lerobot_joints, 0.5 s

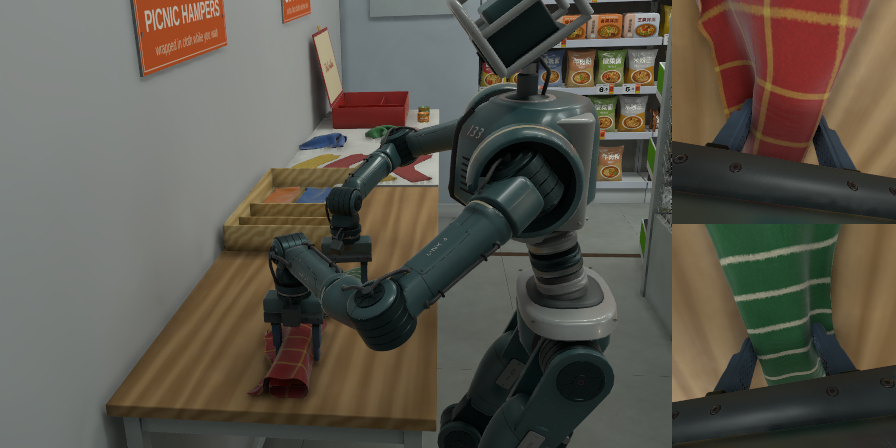R joints 68 39 -92 110 69 -80 -25, 390 -132 19, 0 1 -100, 99 13 0, 60. L joints 54 37 -69 98 62 -92 -34, 449 161 21, 0 0 -100, -100 -1 0, 61. Torso joints 419. Base. Camera 175 1332 706, 15 -93 -34, -99 -14 -4
{"right_j1.pos": 68.5, "right_j2.pos": 39.5, "right_j3.pos": -92.1, "right_j4.pos": 109.8, "right_j5.pos": 69.3, "right_j6.pos": -80.3, "right_j7.pos": -25.2, "right_grip.pos": 54, "left_j1.pos": 54.1, "left_j2.pos": 36.6, "left_j3.pos": -68.7, "left_j4.pos": 98.2, "left_j5.pos": 61.8, "left_j6.pos": -92.1, "left_j7.pos": -34.0, "left_grip.pos": 55, "t1.pos": 419.4, "forward.pos": 0.0, "left.pos": 0.0, "turn_left.pos": 0.0}

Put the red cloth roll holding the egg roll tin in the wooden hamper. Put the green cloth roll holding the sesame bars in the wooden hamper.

{"right_j1.pos": 68.5, "right_j2.pos": 39.5, "right_j3.pos": -92.1, "right_j4.pos": 109.9, "right_j5.pos": 69.3, "right_j6.pos": -80.3, "right_j7.pos": -25.2, "right_grip.pos": 49, "left_j1.pos": 54.1, "left_j2.pos": 36.6, "left_j3.pos": -68.7, "left_j4.pos": 98.2, "left_j5.pos": 61.9, "left_j6.pos": -92.1, "left_j7.pos": -34.1, "left_grip.pos": 49, "t1.pos": 419.4, "forward.pos": 0.0, "left.pos": -0.1, "turn_left.pos": 0.0}
